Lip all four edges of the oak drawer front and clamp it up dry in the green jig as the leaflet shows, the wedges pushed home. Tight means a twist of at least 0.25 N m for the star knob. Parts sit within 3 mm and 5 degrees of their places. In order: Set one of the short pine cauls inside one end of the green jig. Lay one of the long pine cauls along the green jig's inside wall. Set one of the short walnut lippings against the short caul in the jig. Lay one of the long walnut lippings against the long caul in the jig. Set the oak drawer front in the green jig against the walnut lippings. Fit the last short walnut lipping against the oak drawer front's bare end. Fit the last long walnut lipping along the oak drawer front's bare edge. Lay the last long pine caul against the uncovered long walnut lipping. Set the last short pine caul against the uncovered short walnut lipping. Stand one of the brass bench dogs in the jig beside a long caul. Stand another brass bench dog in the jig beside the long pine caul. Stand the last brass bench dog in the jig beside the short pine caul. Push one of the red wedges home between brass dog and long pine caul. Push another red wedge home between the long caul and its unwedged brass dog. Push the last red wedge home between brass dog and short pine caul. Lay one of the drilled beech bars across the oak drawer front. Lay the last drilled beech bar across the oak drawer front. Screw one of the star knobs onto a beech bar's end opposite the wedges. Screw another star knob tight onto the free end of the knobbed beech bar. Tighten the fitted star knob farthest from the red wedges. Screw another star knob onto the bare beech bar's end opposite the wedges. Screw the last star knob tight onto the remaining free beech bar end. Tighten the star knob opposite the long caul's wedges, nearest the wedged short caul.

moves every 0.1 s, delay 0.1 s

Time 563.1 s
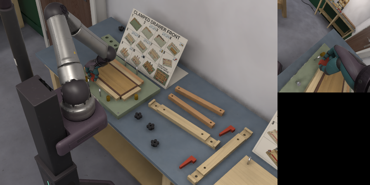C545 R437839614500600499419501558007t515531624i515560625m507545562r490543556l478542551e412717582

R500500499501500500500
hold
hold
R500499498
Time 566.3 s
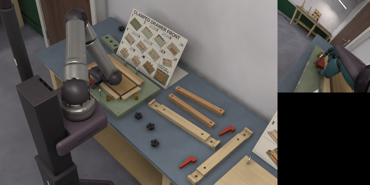C545 R436845615473590533442457569034t516515624i515583625m507543570r490541561l478540555e431732592

R492499507i500495501m500500502r500500503
R491499508i500497500r500500502l500500502
R491499509
R492499509r500499501e493500499
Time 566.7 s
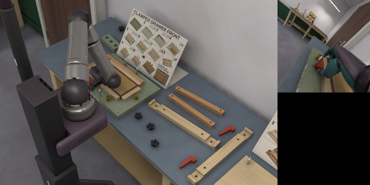C545 R433844618471588538446452569031t515515624i515579625m507543574r490541564l479539559e433733592

R492500508r500499501e492500500
R493499508e493500499
R494499505e495500499
R497499502
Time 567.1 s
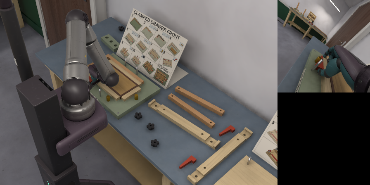C545 R431844621471588538446452569031t515515624i515578625m507543574r490540566l478539560e430732592

R501499497
R504499495
R504499495
hold
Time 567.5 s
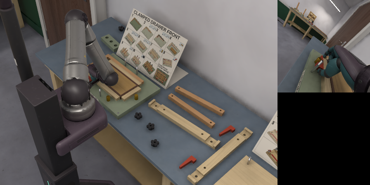C545 R431844621471588538446452569031t515515624i515578625m507543574r490540566l478539560e430732592

hold
hold
R502488496t501505500i500495500
R505476493
R513467485499502500500t500504500
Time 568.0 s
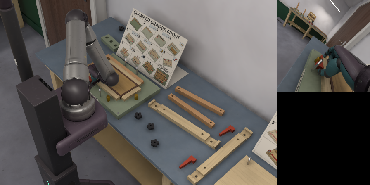C545 R431843621471588538446452569029t515516624i515577625m507543574r490540566l478539560e430731592

R523468476498506499500t500499500i499500500e505472488
R534479465497509498500t500505499i500495499l501500499e512483493
R542491457496512498500t500503500i500497500e520497499
R546501452496513497500t500507499i501494499r500500499e528507503
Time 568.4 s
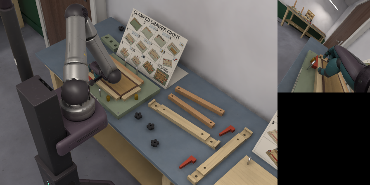C545 R438833614474589538449454573023t515520624i515573625m507543574r490540566l479539560e432722588

R547504451495513497500t500499501i500502501r500500501e534513503
R547505451495513498500t500506499i500494499m500500499r500500499e536515504
R548505451495514498500t500498501i500502501m500500501r500500501l500500501e539517503
R548505451495514498500t500498500e542519501
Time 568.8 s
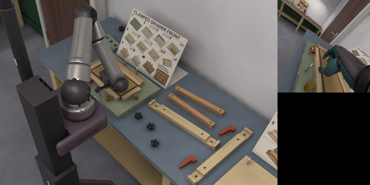C545 R455834598483591537460459582017t515524624i515570625m507543574r490540566l479539559e443725589

R548505451495513498500i500503501e544519499
R548505451494513498500e544521496
R548505451494513498500e551514488
R548505452494514499500e557507480
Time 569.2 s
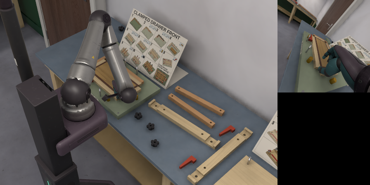C545 R472836581490594533473465590020t515523624i516571626m507543575r490540566l479539560e458732589

R549505452495514499500
R549505451495514499500
R548505451494513499500
R548505451494513500500e540514478
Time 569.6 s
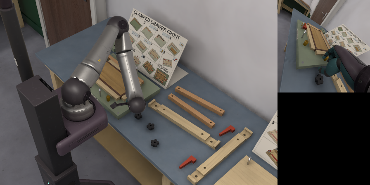C545 R489838564497596528489472595020t515522624i516571626m507543575r490540566l479539560e478735582

R548505452494513500500e537515477
R548505452494514500500e535514475
R549505452494514500500e533512474
R549505452494514500500e531512473
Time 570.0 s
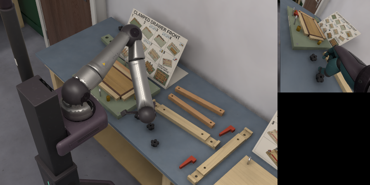C545 R506840547500598522504478598020t515522624i516571626m507543575r490540566l479539560e492740574

R549505452494513500500e529512472
R548505452495513500500e528511471
R548505452494514501500e526510469
R548504452495514501500e525510468
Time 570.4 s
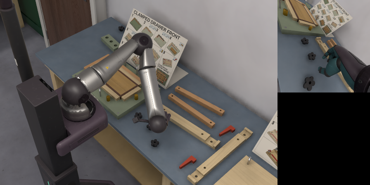C545 R524842531503599515520485597020t515522624i515571626m507543575r490540566l479539560e502745564

R549504452494514501500e522511470
R549505452494514501500
R549505453494514501500
R548505453495513502500
